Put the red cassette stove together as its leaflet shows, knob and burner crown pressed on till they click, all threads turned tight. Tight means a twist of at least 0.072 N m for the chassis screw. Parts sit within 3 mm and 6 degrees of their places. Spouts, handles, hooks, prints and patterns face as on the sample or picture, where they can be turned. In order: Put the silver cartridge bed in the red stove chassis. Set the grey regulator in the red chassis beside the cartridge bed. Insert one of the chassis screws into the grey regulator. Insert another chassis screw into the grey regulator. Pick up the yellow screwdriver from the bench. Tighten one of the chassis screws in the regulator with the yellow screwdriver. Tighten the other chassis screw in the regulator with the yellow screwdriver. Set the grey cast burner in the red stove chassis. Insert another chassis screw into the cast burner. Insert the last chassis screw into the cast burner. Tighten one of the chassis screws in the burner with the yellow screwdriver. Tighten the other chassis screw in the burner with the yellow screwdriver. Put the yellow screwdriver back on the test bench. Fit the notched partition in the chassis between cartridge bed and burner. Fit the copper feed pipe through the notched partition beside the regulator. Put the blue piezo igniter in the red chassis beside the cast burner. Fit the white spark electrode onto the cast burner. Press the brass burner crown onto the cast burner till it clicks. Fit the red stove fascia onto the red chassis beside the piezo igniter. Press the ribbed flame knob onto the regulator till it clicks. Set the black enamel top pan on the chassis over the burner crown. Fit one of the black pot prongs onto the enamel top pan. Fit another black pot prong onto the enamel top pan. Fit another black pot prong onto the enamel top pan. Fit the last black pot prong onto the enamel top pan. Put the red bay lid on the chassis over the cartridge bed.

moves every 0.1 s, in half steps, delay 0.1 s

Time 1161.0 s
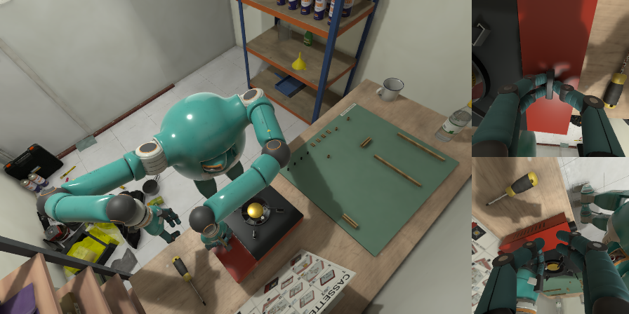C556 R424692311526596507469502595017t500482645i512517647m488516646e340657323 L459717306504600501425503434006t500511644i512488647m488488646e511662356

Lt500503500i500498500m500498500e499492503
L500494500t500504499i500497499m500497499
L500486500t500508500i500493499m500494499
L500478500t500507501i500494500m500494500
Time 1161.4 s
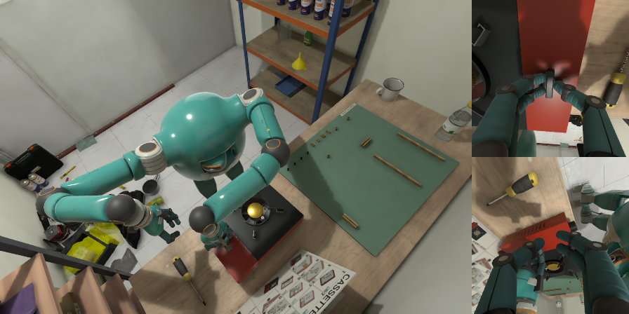C556 R424692311527596507469501595017t500482645i512517647m488516646e340656323 L458716306504600501425503434013t500515644i512485646m488484646e511661357

L500472500
L500480500
Lt500501500
Lt500501500
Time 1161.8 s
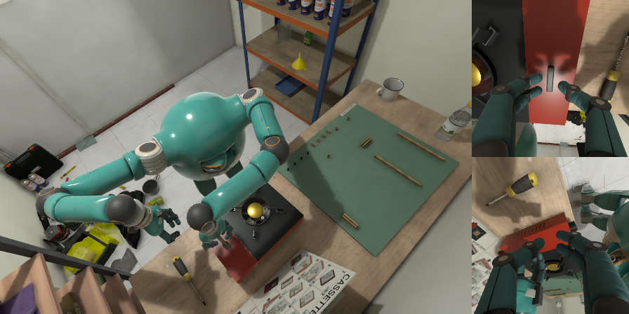C556 R424692311527596507469501595017t500482645i512517647m488516646e340656323 L459711306504600501425503434024t500521645i512480647m488479646e510659357

hold
hold
L501478502t500509500i500491500m500491500
L504454507t500513500i500487500m500488500
L520438523i500489500
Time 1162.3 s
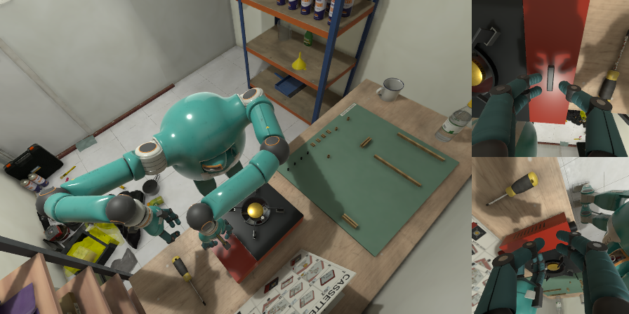C556 R424692311527596507469501595017t500482645i512517647m488516646e340656323 L459708306504600501425503434033t500526645i512476647m488475646e510656358

L536432541m500494500
L547430554
L548434558
L539448550
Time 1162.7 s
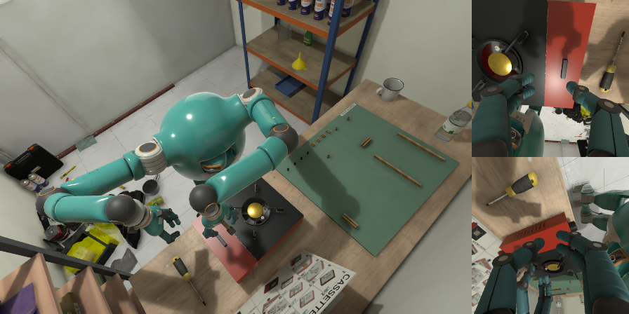C556 R424692311527596507469502595017t500482645i512517647m488516646e340656323 L467693316504600500425503434050t500534645i512467647m488467646e522648364

L529462537
L517480520
hold
L500500500
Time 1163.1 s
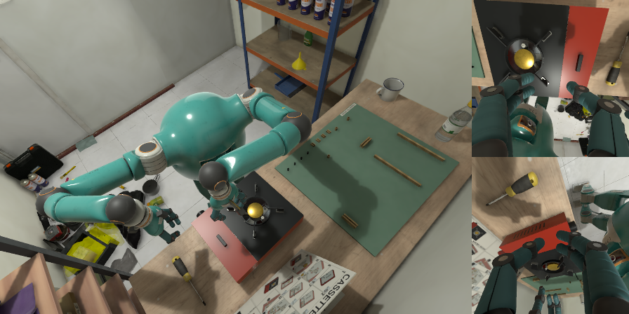C556 R424692311527596507469501595017t500482645i512517647m488516646e340656323 L472686323504600500425503434050t500534645i512467647m488467646e527645368

hold
hold
hold
hold
